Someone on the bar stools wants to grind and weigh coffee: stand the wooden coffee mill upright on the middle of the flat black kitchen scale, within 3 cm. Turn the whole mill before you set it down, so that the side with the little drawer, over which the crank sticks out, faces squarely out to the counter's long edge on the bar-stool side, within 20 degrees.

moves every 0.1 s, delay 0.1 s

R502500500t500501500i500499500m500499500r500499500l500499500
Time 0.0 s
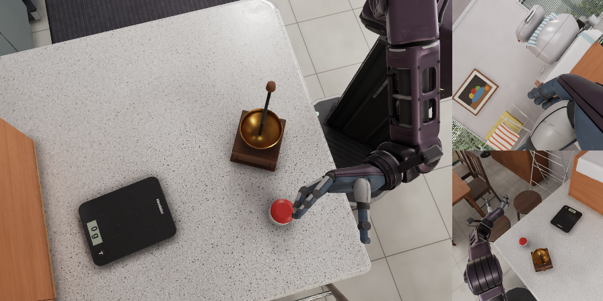C573 R539648269461486409408496540080t513490603i518589604m503590605r489590602l476588586e570624355

R499502503501499500500t500512501i500488501m500488500r500488500l500491504
R495505508503496500500t500511501i500486501e486499511
R490509515505493500500t500514501i500487501m500488500r500489500e473500521
R485514521507491499500t500512500i500489500m500488500r500489500l501487503e463503529
R482517525509489499500t500512500i500489500m500488500r500488500e454509537
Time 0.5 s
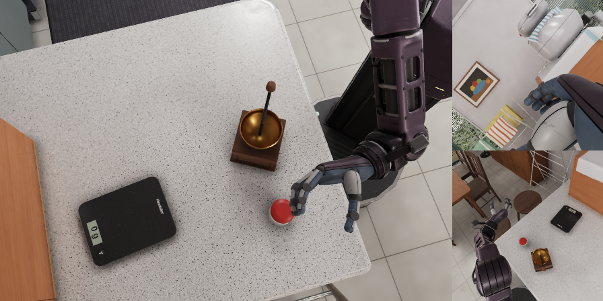C573 R536651273468491406406494533060t513503605i518574606m503577605r490577602l476579590e564624359

R480519527510486499500t500512500i500490500m500488500r500489500l500490502e446517546
R480521528511485499500t500505500i500498500m500499500l500495500e444527552
R480522528511485500500t501521496i500491498m500495499r500494500l500495500e447536555
R481521527511485500500t500503500i500497500m500496500l500496500e453543557
R482520525511485499500t500504499i500495499m500497499e461548556
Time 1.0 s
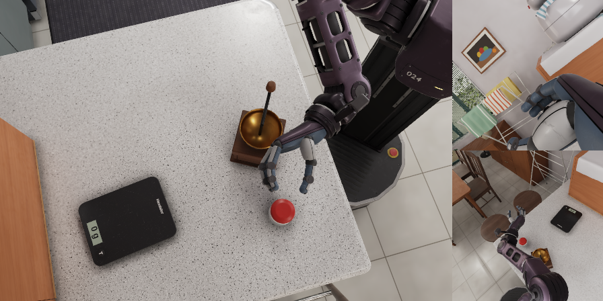C573 R526663288493511401401492506029t513522604i518562605m503565605r490564602l477565592e537635384

R484520524511485499500t501515495i500489498m500492499e470551552
R485520523512485499500t500496500i500501500m500499500e478553548
R485520521512485500500i500503501e486550541
R485520520511485500500t499488503m500502501e491547534
R487520519511485499500e495541527
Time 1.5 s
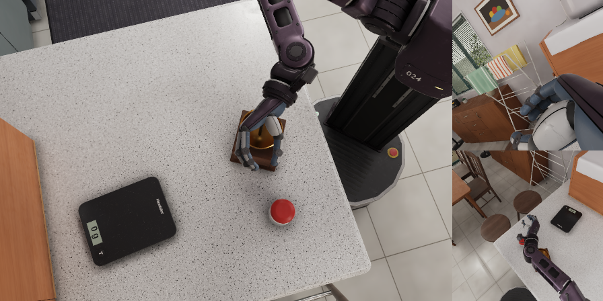C573 R518675300520531407403496477026t513521603i518560605m503561605r490562602l477564592e522661410

R488519518512485499500e498534521
R489518516512485500500e499528513
R491519515512484500500e499523508
R492519514512484500500e499517505
R493519513512484500500e498511499
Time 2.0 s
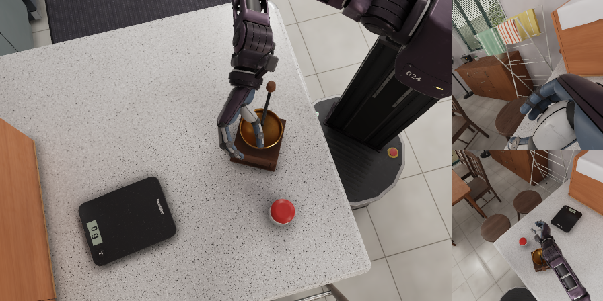C573 R512685310545548424413506452031t512518605i518561605m503561605r490562602l477564592e521679420

R495518512512485500500e498505497
R496518510511485500500e498500495
R497517509511484500500e497498492
R498517509511484499500e496496488
R498517508512485499500e495496485
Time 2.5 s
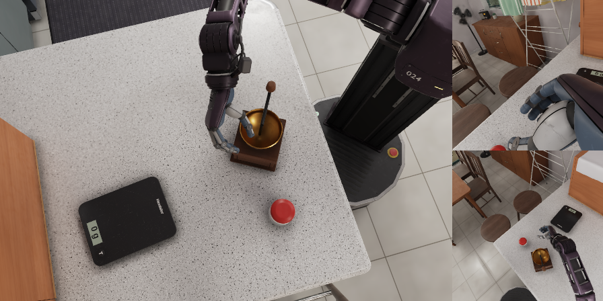C573 R509696317564560451430519431031t512518605i518561605m503561605r490562602l477564592e519681418

R499516506512485500500
R501517505511485500500
R502516504511485499500
R503516503512485499500
R504515502512485500500
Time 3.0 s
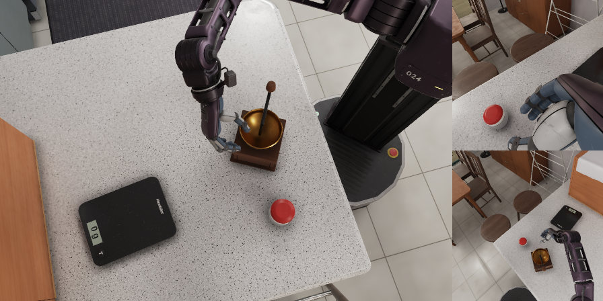C573 R509705322574565484452536420031t512518605i518561605m503561605r490562602l477564592e517678409

R504514502510486500500
R504512501509488500500
R505510500508490500500
R505508500506493500500
R503504500503496500500
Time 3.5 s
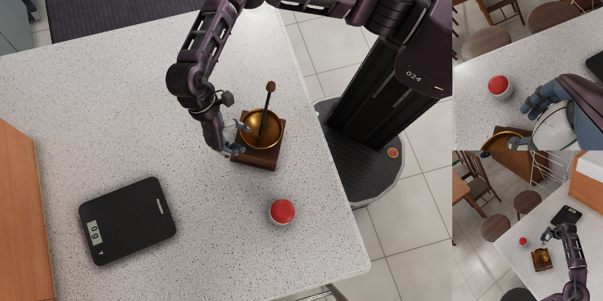C573 R511712323575565512470550418031t512518605i518561605m503561605r490562602l477564592e516674397

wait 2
R501499500500500500500
hold
R502501500
R503507502
R504514504
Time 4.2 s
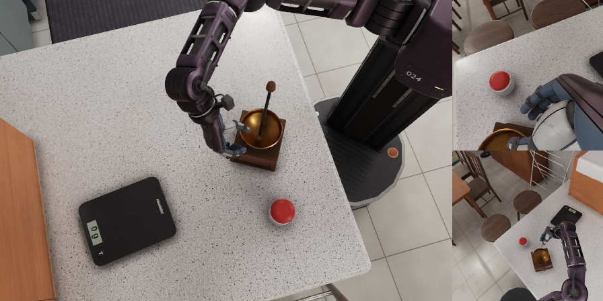C573 R511712323575565515473551419031t512518605i518561605m503561605r490562602l477564592e515674395

R507522505
R510527504
R512527504
R513525503
R511522502
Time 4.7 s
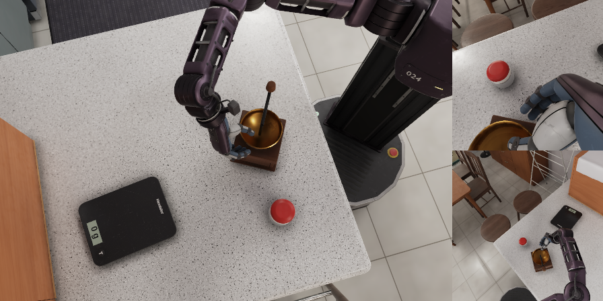C573 R514724325575565515472551419031t512518605i518561605m503561605r490562602l477564592e515679399

R509517502t500502500i500499500r500497500l500497500
R507513502t501509498i500496499m500498499
R505508501t500502500i500499500m500499500
R503504500t501509498i500495499m500497499
Rt501515496i500492498m500496499
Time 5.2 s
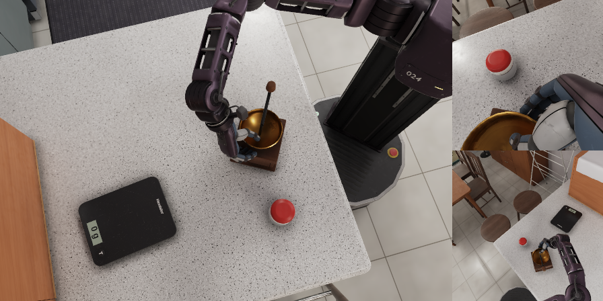C573 R518733326575565515472551419024t513523604i518558605m503560605r490559602l477561592e515682401

Rt502519494i500490497m500494498
Rt502518493i499490497m500494498r500494500l500495500
Rt503524487i499486495m500491497l500494500
Rt504527483i499486494m500492497
Rt504525483i500485493m500493498
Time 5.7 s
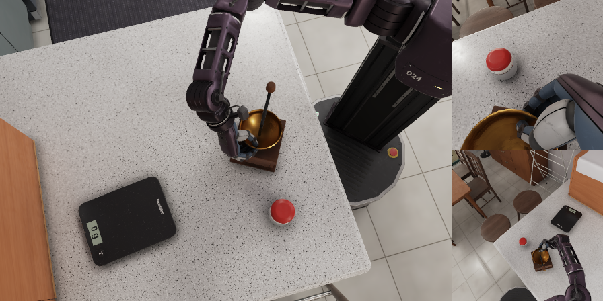C573 R519733326575565515472551419000t514537600i517548602m503552603r490555602l477557592e515682401

Rt504526483i500481492m500494499r500496500l500496500
Ri500480491m501493498r500496500l500496500
R501500499i498479490m501492497r500496500l500496500
Rt503528481i498478489m501491497r500496500l500496500
hold
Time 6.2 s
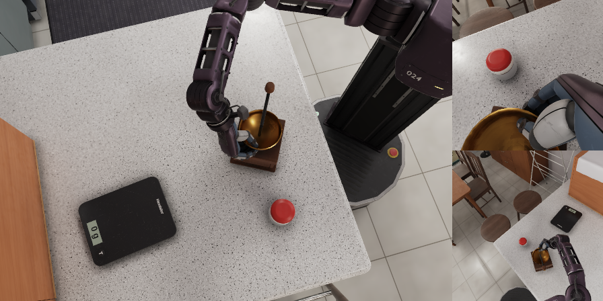C573 R519733326575565515472551419000t515539600i517548603m504548603r490549602l477551592e515682401

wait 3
Rt504529479
hold
hold
R500500498501500500500
R500498498502500500500
R500495498504500499500
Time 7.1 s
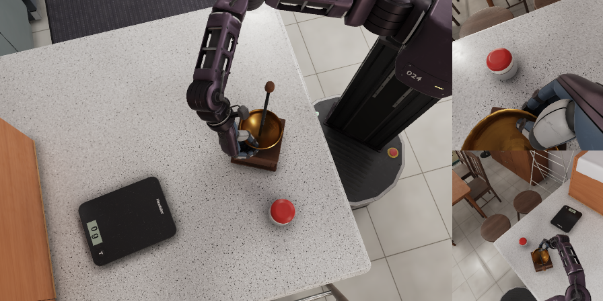C573 R519733326575565516472552419000t515539601i518548604m504548603r490547602l477548592e515682401

R500491498505500498500t504530479i498476487m500489495r500498500l500498500
R501485499505500498500
R502480499505500498500
R502477500505500498500m500487493r501493497
R501476500i498477488r501490496
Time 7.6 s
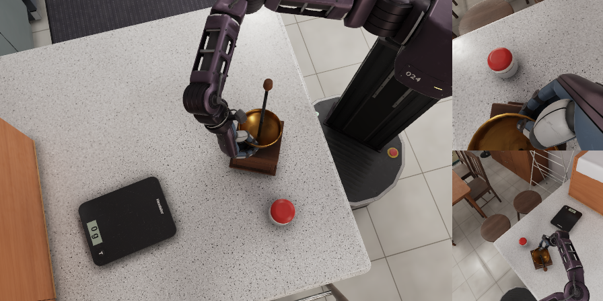C573 R518728326577561521474559423000t513539601i518547604m504550605r489548603l477546592e515680397

R501479500502500500500
R501486500
R502494500t507532477r502491496
Rr502492497
hold
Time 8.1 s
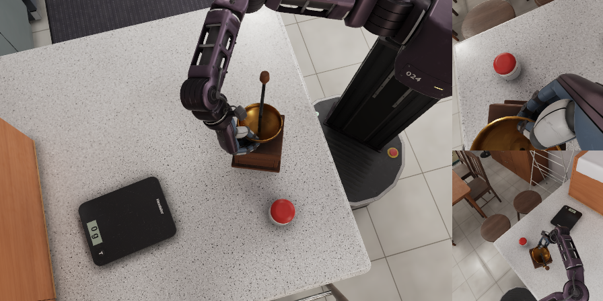C573 R518721326577560522474561425000t512538601i518546604m503550604r488547603l477546592e515677397

Rr502491496
R501498501501500499500
R502497501
R504497501
hold
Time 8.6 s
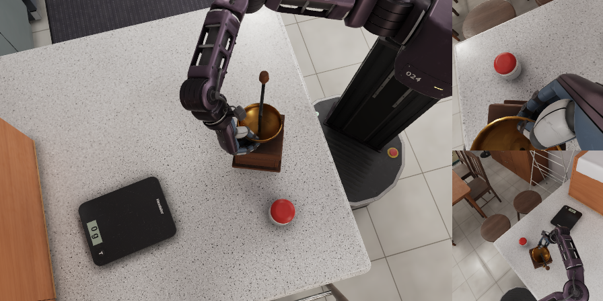C573 R518721326577559522475561425000t513538601i518546604m503550604r490548603l477546592e515678396

hold
hold
R499497500502502500500t508532477i498478487m501486492
R497496500502505500500
R494495500502508500500
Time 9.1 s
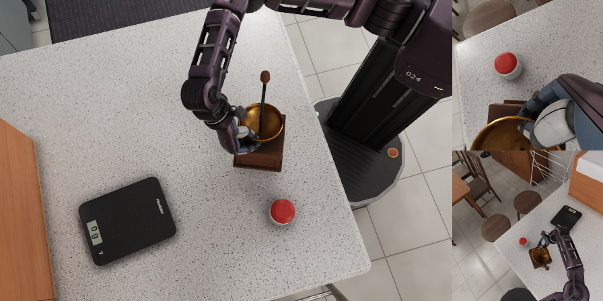C573 R518721326577559522474562426000t513538601i518546604m504550604r490548603l477546592e515678397

R492495500503510500500
R490495499503513501500
R489496499503515501500
R488496499504517500500t508532477m497485492r501491496
R487496500504518500500e502497507
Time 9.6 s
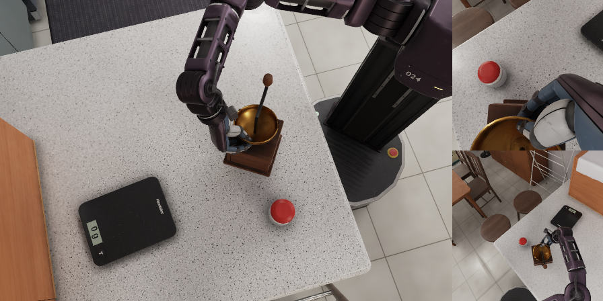C573 R513720325580560508459564435000t513538601i518546604m507549604r490548603l477546592e515677399

R486496500504519500500e502497507
R487497501504518499500e502498507
R488497501504518499500e501501506
R488497501504518499500e502500507
R489498502503519499500t510532477r501492497e501499506
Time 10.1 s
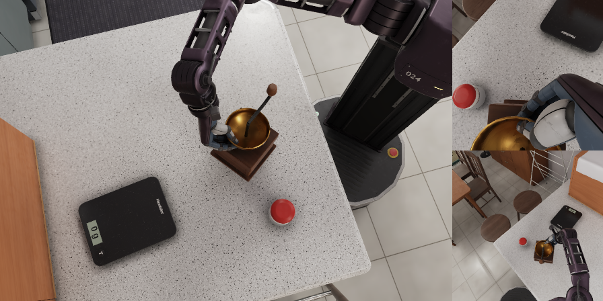C573 R505719324579559484440567457000t513538601i518546604m505549604r490548603l477546592e516677402

R489497502503519498500
R490497502503518498500
R490498502503518498500
R491498502502518499500
R492497502501518499500
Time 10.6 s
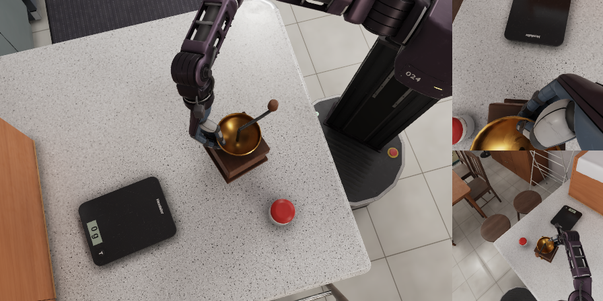C573 R498719324571559461431570482000t513538602i518546604m505549604r490548603l477546592e516677406

R492497502500519500500
R493498503500519499500
R493499503500519499500
R493499502500518499500
R494500502500518499500e500509505
